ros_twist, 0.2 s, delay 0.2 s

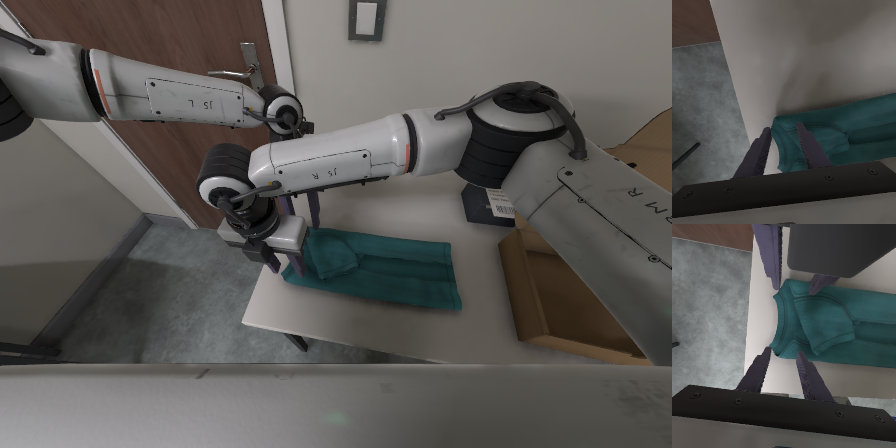R 342 101 52, 1 -9 -100, -19 -98 8, 47. L 463 77 52, -12 -5 -99, -17 -98 7, 47. Base. Head 0 54. Camera 143 1 491, 58 0 -81, 0 -100 0

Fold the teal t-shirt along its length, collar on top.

right_twist: {linear: {x: 0.001, y: 0.001, z: -0.002}, angular: {x: 0.00, y: 0.00, z: 0.00}}
right_gripper: {position: 0.047}
left_twist: {linear: {x: 0.000, y: 0.000, z: 0.000}, angular: {x: 0.00, y: 0.00, z: 0.00}}
left_gripper: {position: 0.047}
cmd_vel: {linear: {x: 0.000, y: 0.000}, angular: {z: 0.00}}
head: {pan: 0.00, tilt: 0.00}
